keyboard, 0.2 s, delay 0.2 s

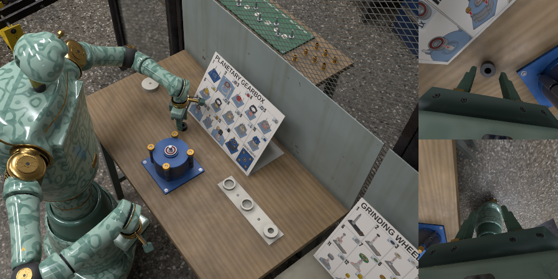R -230 1338 593, 1 100 0, -56 1 -83, 55. L -115 1472 1205, 1 100 0, -28 0 -96, 52. Base. Camera 1511, 0 80 60, 100 0 0

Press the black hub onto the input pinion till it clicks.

L> a1 f4 s1
